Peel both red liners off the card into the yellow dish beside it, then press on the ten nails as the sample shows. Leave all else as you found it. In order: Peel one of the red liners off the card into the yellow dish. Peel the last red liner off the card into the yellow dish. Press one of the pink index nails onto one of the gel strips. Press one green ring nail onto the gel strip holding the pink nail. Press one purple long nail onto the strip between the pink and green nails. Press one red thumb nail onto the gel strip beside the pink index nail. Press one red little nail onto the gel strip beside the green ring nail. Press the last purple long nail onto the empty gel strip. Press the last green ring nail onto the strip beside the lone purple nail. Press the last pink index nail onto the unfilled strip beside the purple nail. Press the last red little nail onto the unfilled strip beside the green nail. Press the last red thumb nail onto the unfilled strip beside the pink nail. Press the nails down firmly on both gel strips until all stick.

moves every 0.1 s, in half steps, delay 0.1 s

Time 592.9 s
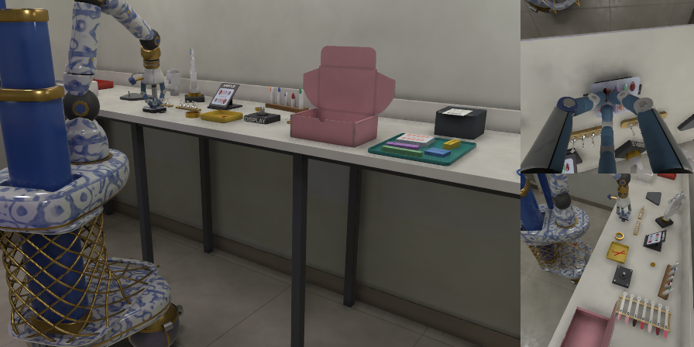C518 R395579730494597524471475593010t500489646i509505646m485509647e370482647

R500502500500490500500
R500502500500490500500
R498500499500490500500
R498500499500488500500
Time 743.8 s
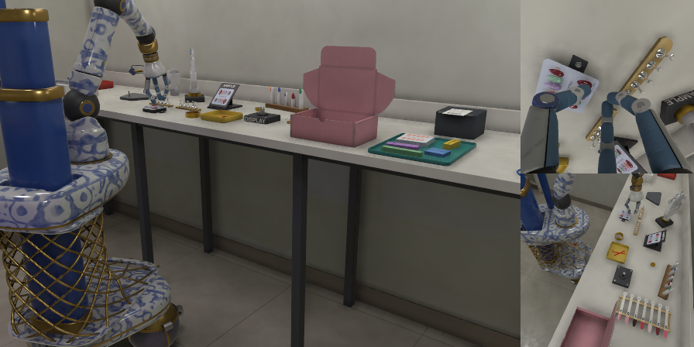C518 R397576750512598517560480577019t500465646i507504647m493504647e381488663

R509500509
R509504509
R503506506
R501506503
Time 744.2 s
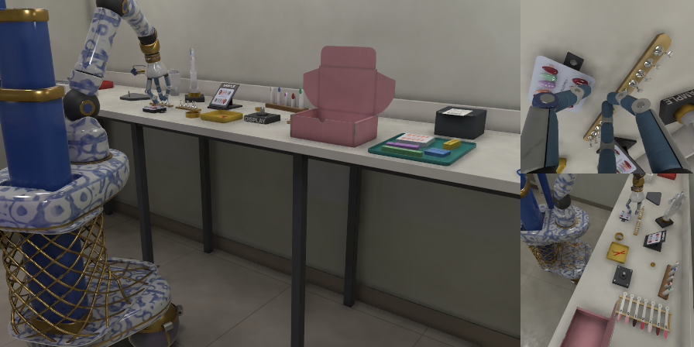C518 R398577751511598516560480577019t500465646i507504647m493504647e382489664

R500504500
R500502500
R500502500
hold
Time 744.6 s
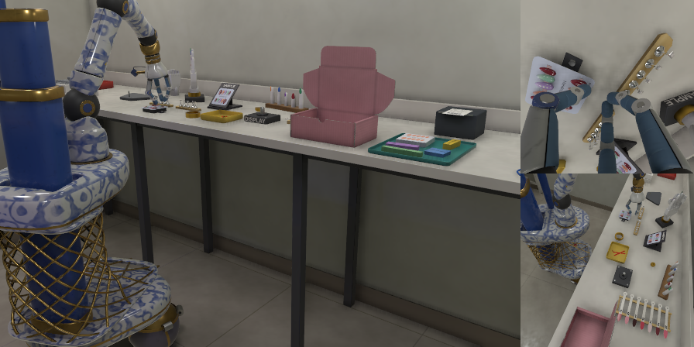C518 R398578752512598516560480577019t500465646i507504647m493504647e383489665

hold
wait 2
Rt500499501
R500502500
Rt500498501
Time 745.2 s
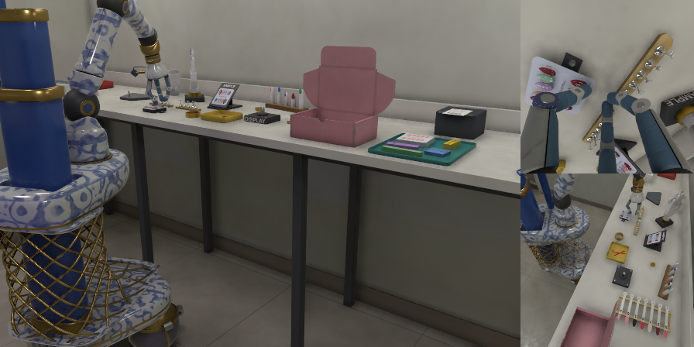C518 R398578752512598517560480577018t500466647i507504647m493504647e383489665

Rt500498500
Rt500497500
Rt500496500
Rt500495500
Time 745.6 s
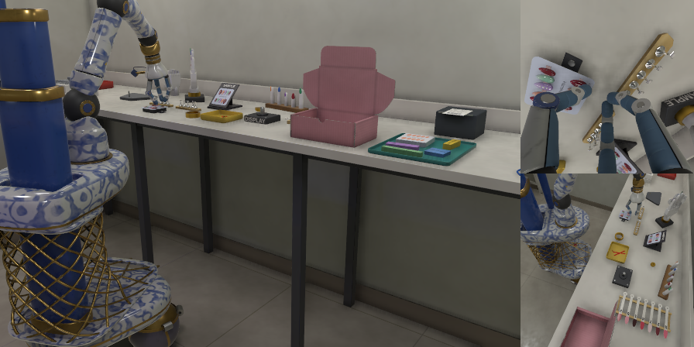C518 R398578752512598516560480577018t500465646i507504647m493504647e383489665

hold
hold
R501494498
R502490496t500496501
R508490488t500498502
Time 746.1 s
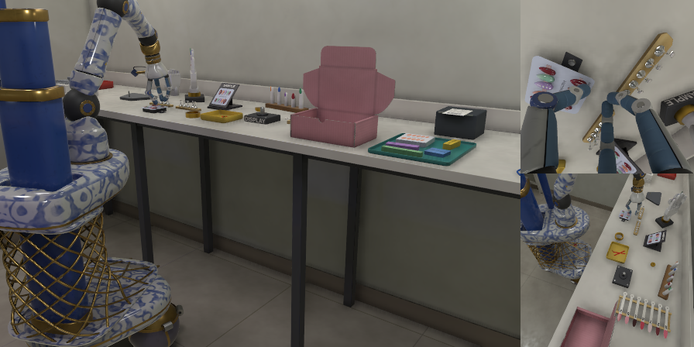C518 R398577751512598517560480577021t500462646i507504647m493504647e382489664

R515496485t500501501
R511502488t500503500
R505506494e509502496
R501506498
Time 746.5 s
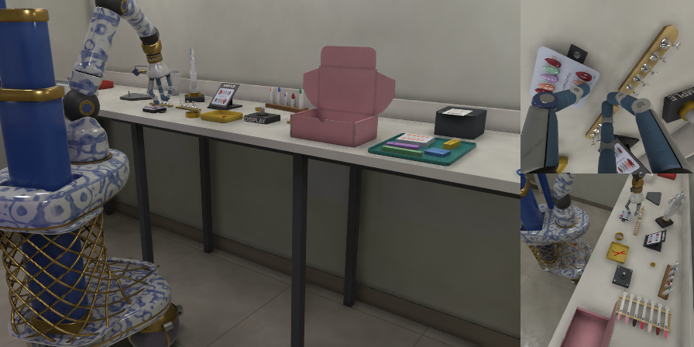C518 R400577749512598517560480577020t500463647i507504647m493504647e383489662

R503506499
hold
Rt500501500
hold
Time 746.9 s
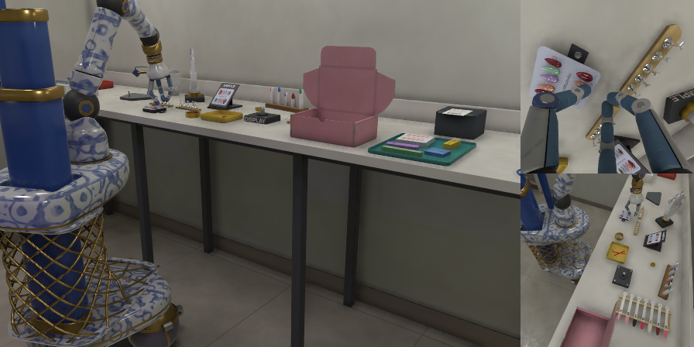C518 R400578749511598516560480577019t500465646i507504647m493504647e383489662

hold
R500502500
Rt500499500
Rt500498500
Rt500497500
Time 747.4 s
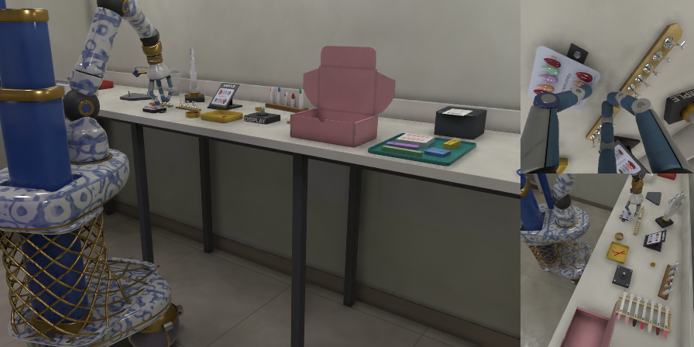C518 R400578749512598517560480577018t500466646i507504647m493504647e383489662

Rt500496500
R500494500t500495500
R501490498t500495501
R510492494
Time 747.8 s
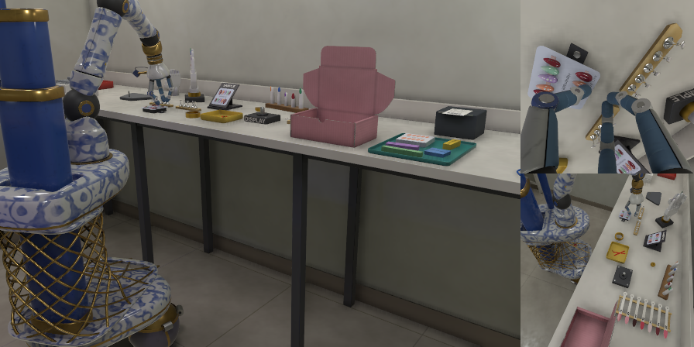C518 R400578749512598516560480577020t500463646i507504647m493504647e383489662

R516496490t500501501
R514502491t500503500
R507506495
R503506499
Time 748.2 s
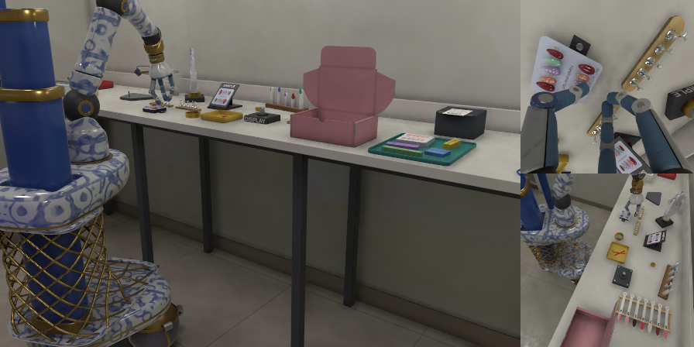C518 R403577747512598517560480577020t500463647i507504647m493504647e383488661

R500504500t500501500
Rt500501500
R500504500t500502500
hold
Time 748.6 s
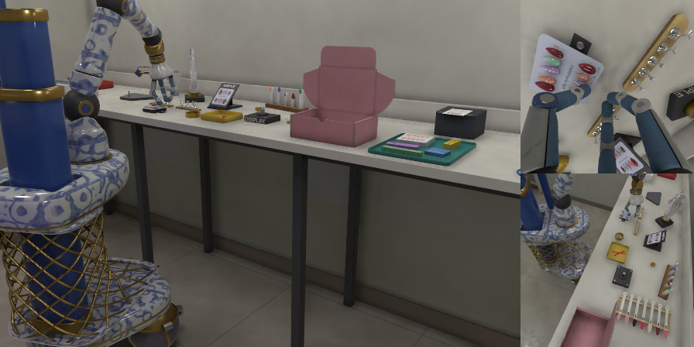C518 R403578747511598516560480577019t500465646i507504647m493504647e383488661

hold
Rt500499500
Rt500497500
Rt500495501
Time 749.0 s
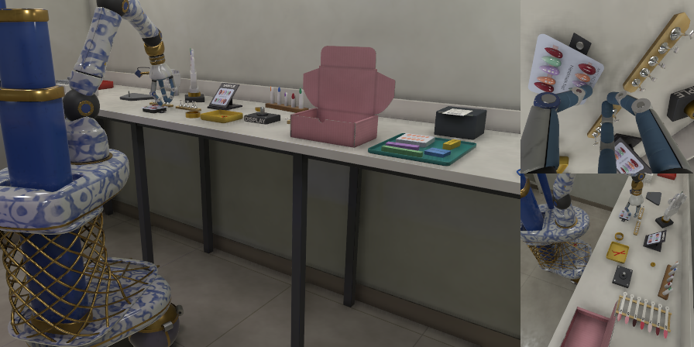C518 R403578747512598517560480577017t500467646i507504647m493504647e383489661

Rt500494501
Rt500493501
R501494498t500493501
R502490496t500493501
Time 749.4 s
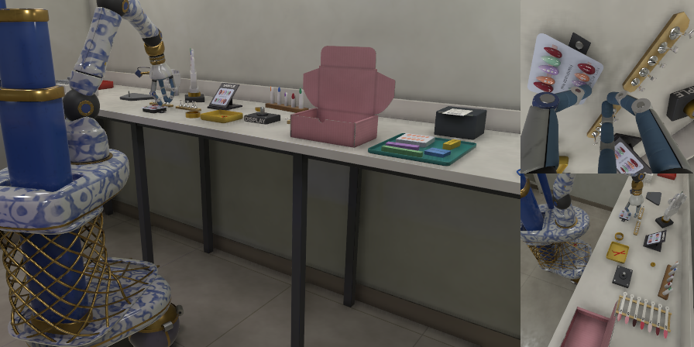C518 R403578747512598517560480577019t500464646i507504647m493504647e383488661

R507492490
R512496486t500501500
R511502488t500504500
R505506494
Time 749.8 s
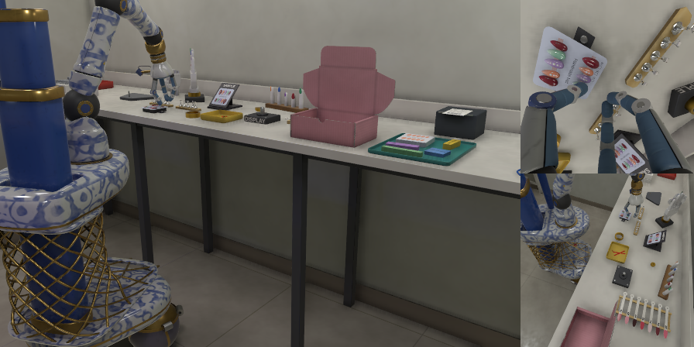C518 R405577745512598517560480577021t500461647i507504647m493504647e383488659

R503508499t500503500
Rt500502500
R500504500t500503499
R500504500
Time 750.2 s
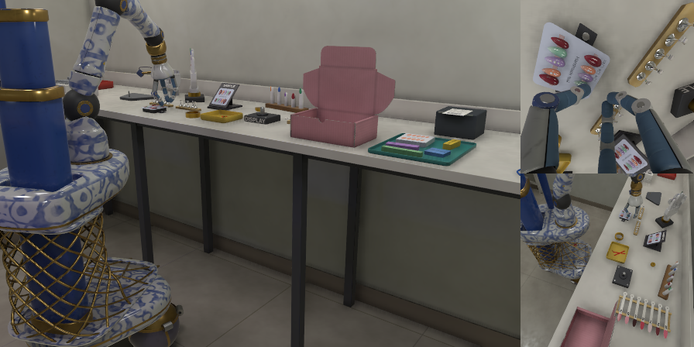C518 R405578745511598516560480577019t500465646i507504647m493504647e383488660

Rt500502499
Rt500500499
Rt500498501
hold
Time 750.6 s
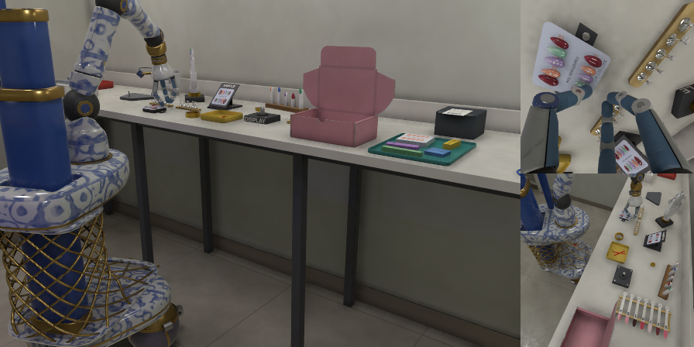C518 R405578745512598517560480577018t500466645i507504647m493504647e383488660

Rt500498501
Rt500497501
Rt500496501
R500496500
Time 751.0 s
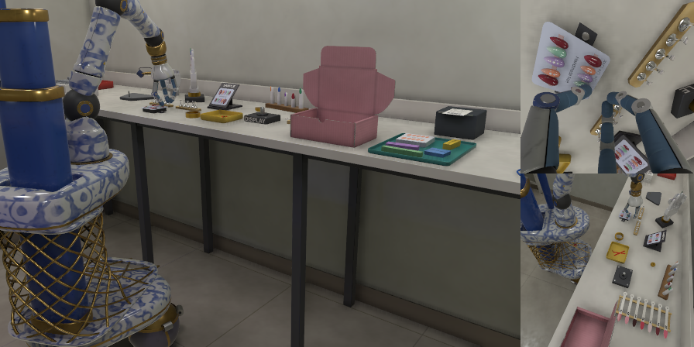C518 R405578745512598517560480577018t500466646i507504647m493504647e383488660

R503490499t500495501
R508492493
R513496489t500499500
R512502490t500502500
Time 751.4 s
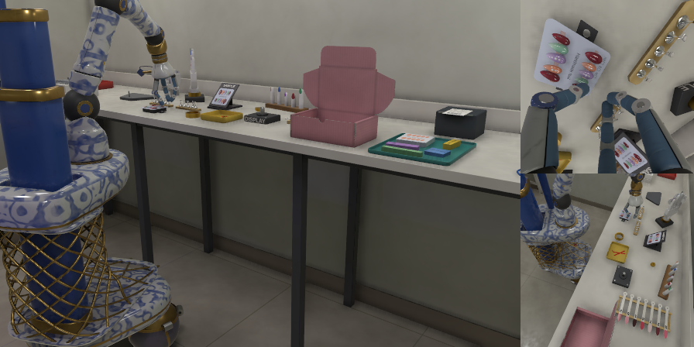C518 R407577744512598517560480577021t500461647i507504647m493504647e383487658

R505506496
R501508498
R500506500t500501499
Rt500502499
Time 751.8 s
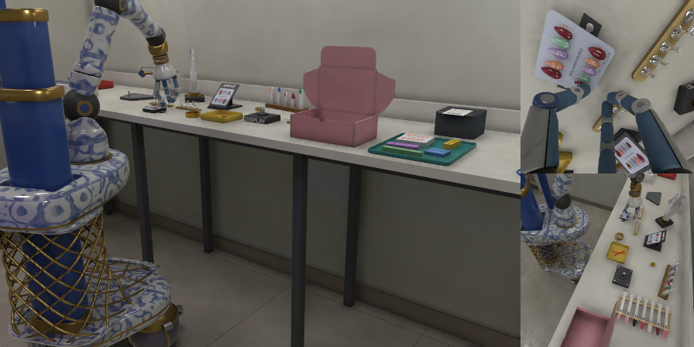C518 R408578743512598517560480577019t500464647i507504647m493504647e383487658

R500504500
hold
R500500500t500499500
hold
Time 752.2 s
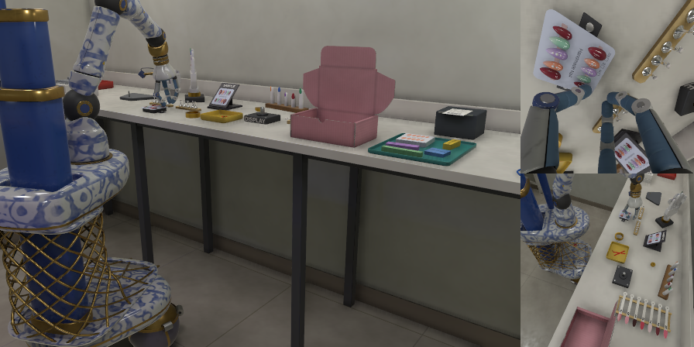C518 R408578743512598517560480577018t500466646i507504647m493504647e383488659

Rt500498501
Rt500498501
Rt500497501
hold
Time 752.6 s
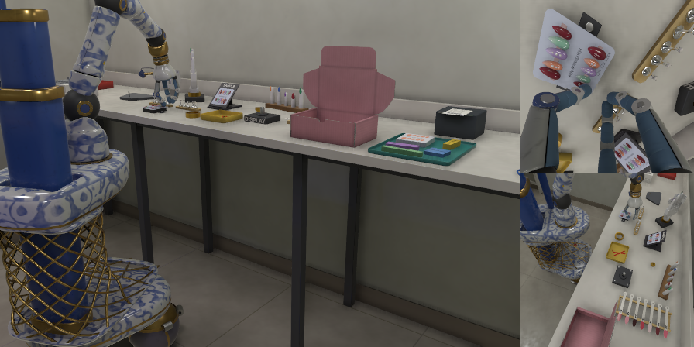C518 R408578743512598517560480577018t500465646i507504647m493504647e383488659

hold
R496494498
R493488496
R481490488t500497500
R472496481t500499500
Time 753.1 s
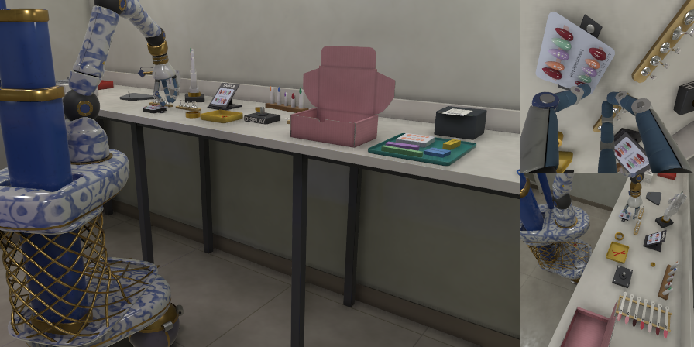C518 R407577743512598517560480577020t500463647i507504647m493504647e381487657

R465498477t500501500
R466500478
R477504484t500502500
R488506492
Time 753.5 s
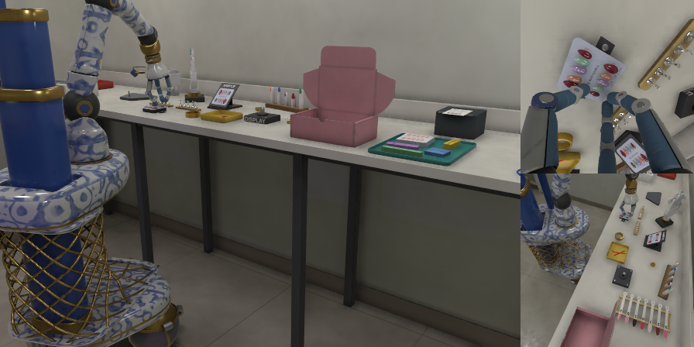C518 R400577738512598517560479577020t500463647i507504647m493504647e375484654

R496506498
R497504501
R500504500
R500504500
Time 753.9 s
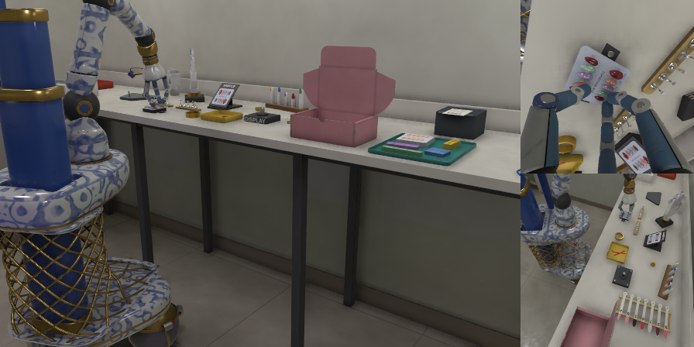C518 R399578737512598517560480577018t500465646i507504647m493504647e375484654

Rt500499500
Rt500498500
Rt500497500
Rt500496500
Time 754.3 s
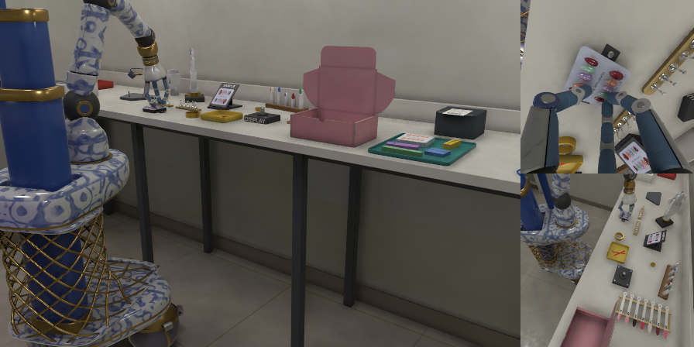C518 R399578738512598517560480577018t500466646i507504647m493504647e375484654

Rt500495500
Rt500495501
hold
R500498500t500495502
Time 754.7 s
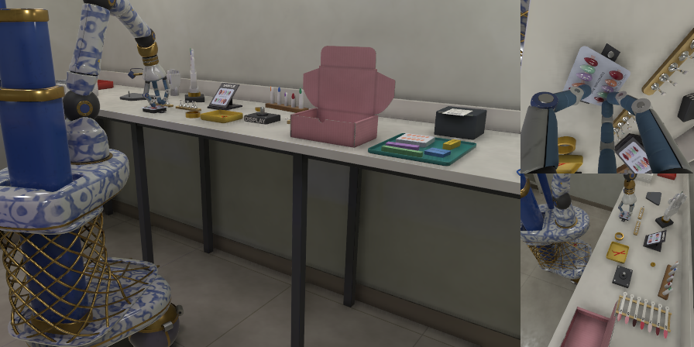C518 R399578738512598517560480577019t500465645i507504647m493504647e375484654

R500494500t500496503
R500492500
R503492499t500499502
R506494501t500502499
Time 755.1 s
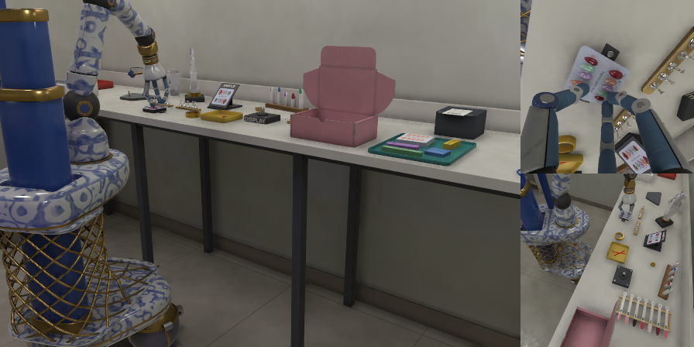C518 R399577737512598517560480577021t500461648i507504647m493504647e375484654

R508494502t500503498
R507498504
R506500501
R504500500
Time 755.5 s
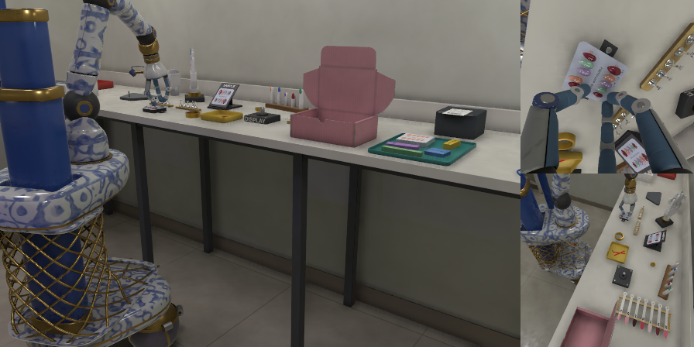C518 R400576738512598517560480577019t500464647i507504647m493504647e376484654

hold
hold
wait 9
R492500494
R485500485
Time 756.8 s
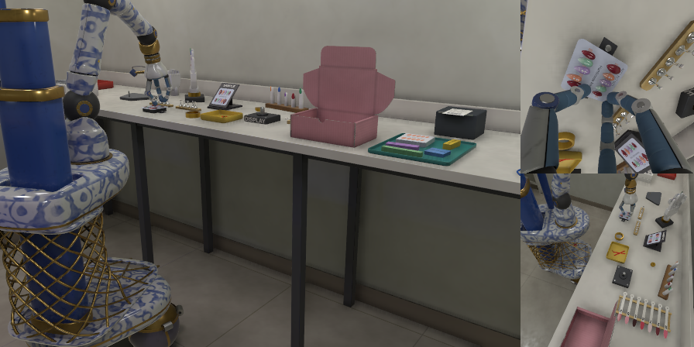C518 R401576738512598517560480577019t500464647i507504647m493504647e375484653

R485504485
R489506490
R495506497
R498502499
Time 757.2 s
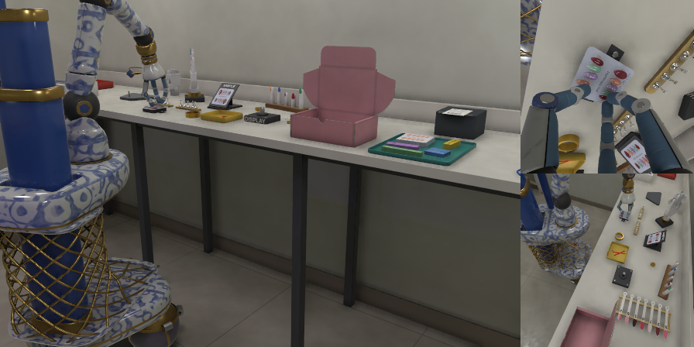C518 R398577735512598517560480577019t500464647i507504647m493504647e373483652

R500502500
hold
R500502500
Rt500501500
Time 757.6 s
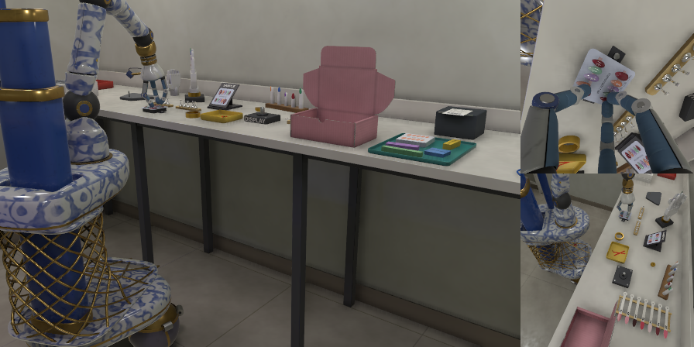C518 R398578735512598517560480577019t500465646i507504647m493504647e373484652

hold
hold
hold
hold
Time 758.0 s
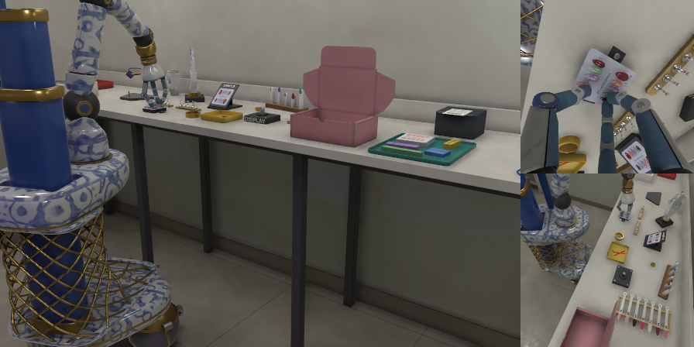C518 R398578735512598516560480577018t500465646i507504647m493504647e373484652

R501502503
Rt500499500
R501502503
R501500503
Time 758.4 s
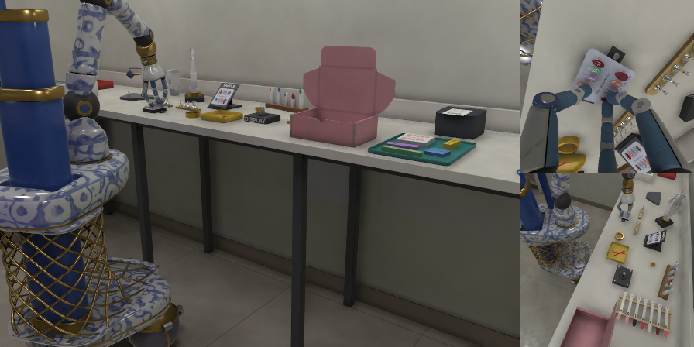C518 R398578736512598516560480577018t500465646i507504647m493504647e373484652

R501500503
Rt500499501
hold
hold
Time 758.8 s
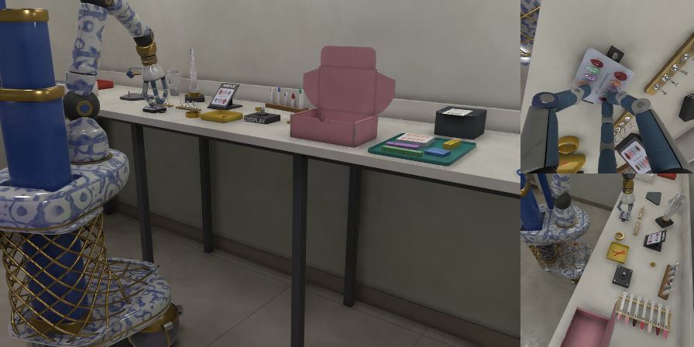C518 R398578736512598516560480577019t500465647i507504647m493504647e374484653

hold
hold
R500500500
R500498500t500500499
R501496498
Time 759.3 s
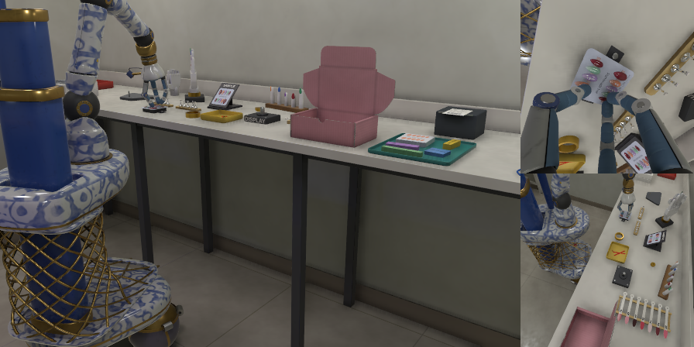C518 R398577736512598516560480577019t500465647i507504647m493504647e373484653

R502498496
R503500495t500499500
R504502497t500499501
R504502497
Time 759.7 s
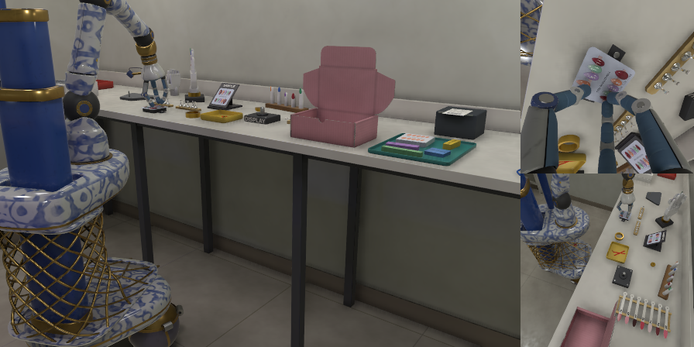C518 R398577735512598517560480577019t500464646i507504647m493504647e373484652

R501502498
R500502500
Rt500501500
hold
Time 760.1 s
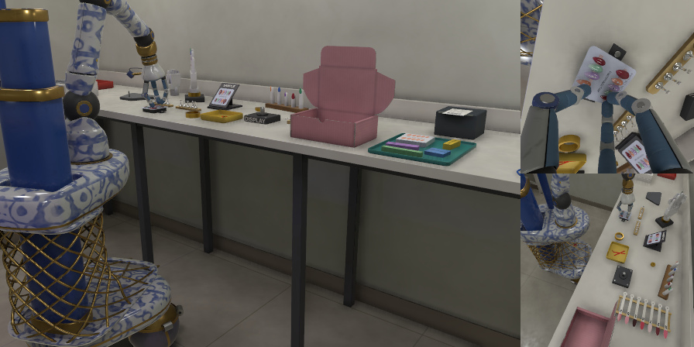C518 R398578735512598516560480577019t500464646i507504647m493504647e373484652

hold
R499502502t500501500
hold
hold
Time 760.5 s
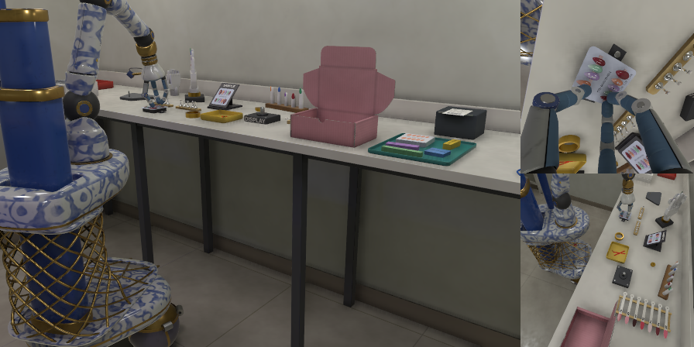C518 R398578735512598516560480577018t500466646i507504647m493504647e373484652

R499502502
Rt500499500
hold
Rt500497500
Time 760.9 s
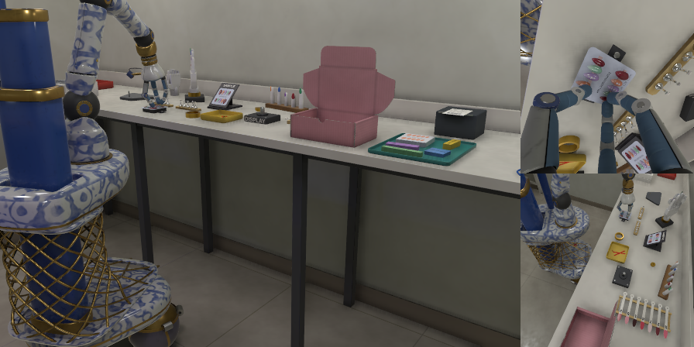C518 R398578735512598516560480577018t500466646i507504647m493504647e373484652

Rt500497500
Rt500496500
Rt500496501
hold
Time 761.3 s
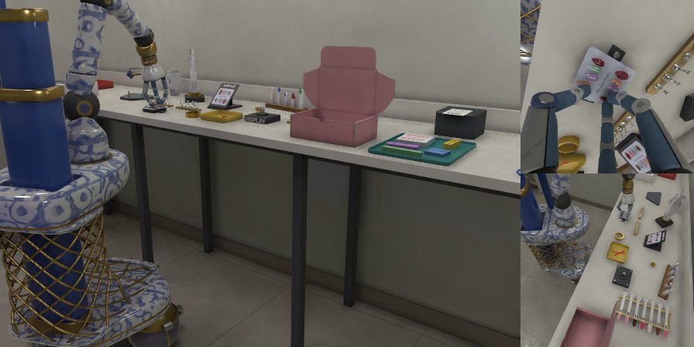C518 R398578735512598517560480577019t500465646i507504647m493504647e373484652

Rt500498502
R498500499t500499502
Rt500499502
R500498500
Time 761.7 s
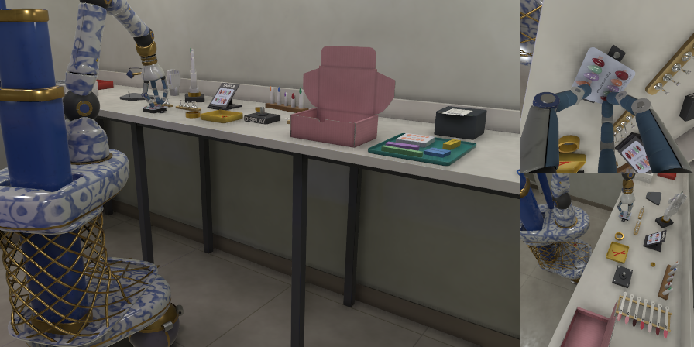C518 R398578735512598516560480577018t500465647i507504647m493504647e373484652

hold
R498496499t500498500
R497496496t500498498
R493496492t500499498
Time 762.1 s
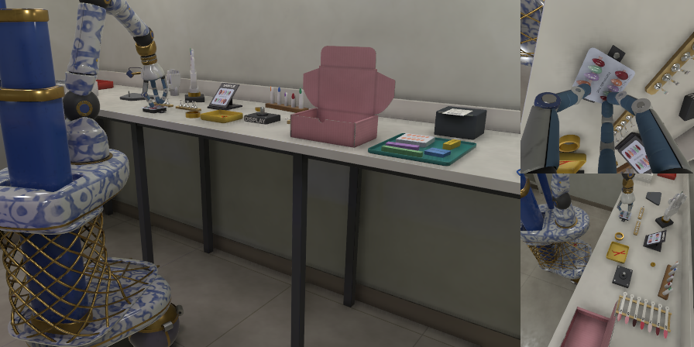C518 R398577735512598517560480577020t500464647i507504647m493504647e372483652

R491498486t500500499
R488500485
R489502487t500501501
R493504492
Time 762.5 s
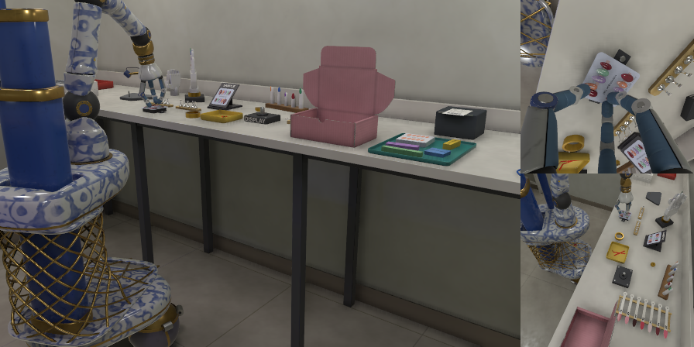C518 R396577732512598517560479577019t500464646i507504647m493504647e369482650

R497506494
R499506497
R498506499
hold
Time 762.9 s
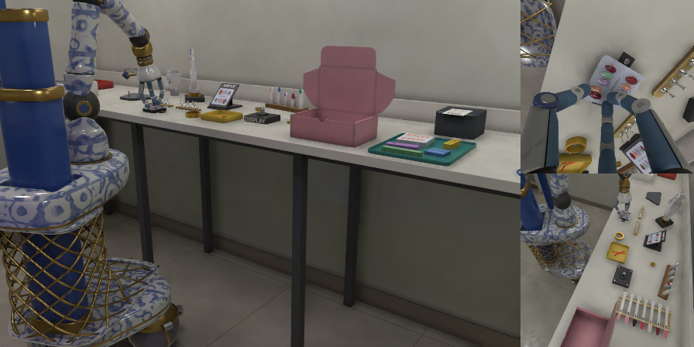C518 R395578731512598517560480577019t500464647i507504647m493504647e369482649

R500502500
R502500501
R503500504
hold
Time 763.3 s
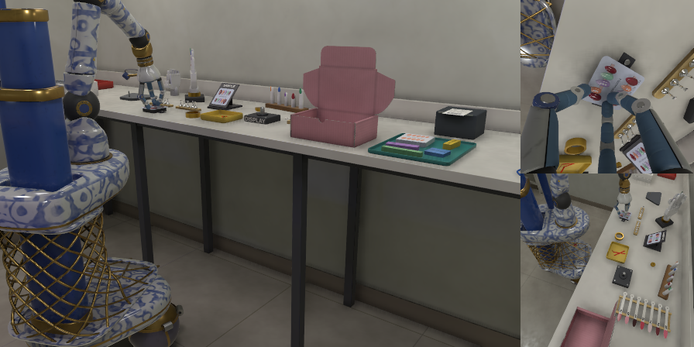C518 R395579732512598517560480577019t500464647i507504647m493504647e369483650

R502500501
R502500501
R503500504
hold
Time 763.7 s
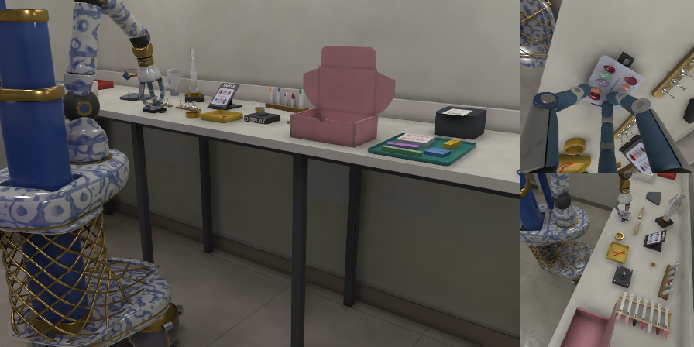C518 R396579732512598517560480577019t500464647i507504647m493504647e370483650

Rt500501499
R501500503t500503498
Rt500504498
R501498503t500506498
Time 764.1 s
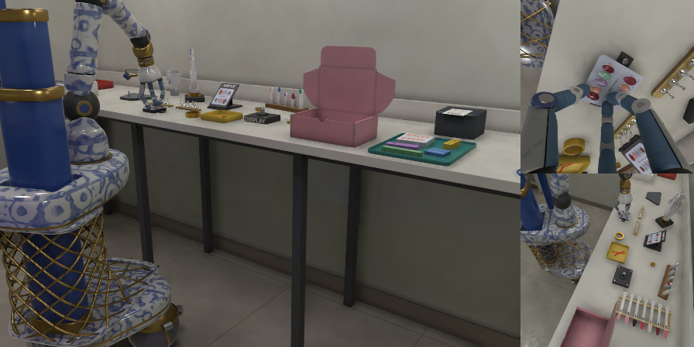C518 R396579733512598517560480577020t500463646i507504647m493504647e370483650

hold
Rt500499501
R500500500t500497502
hold
Rt500498501
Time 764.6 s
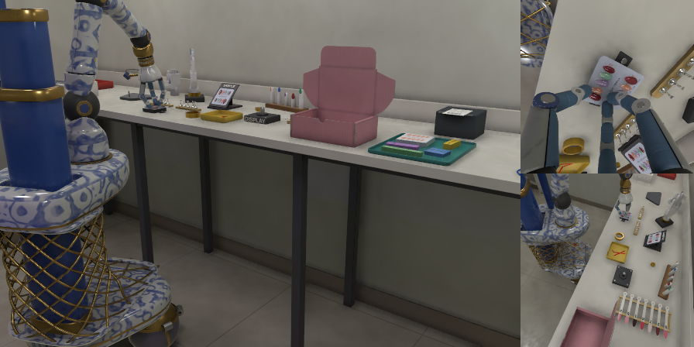C518 R396579733512598517560480577018t500465647i507504647m493504647e370483651

hold
hold
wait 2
R500498500
R500496500
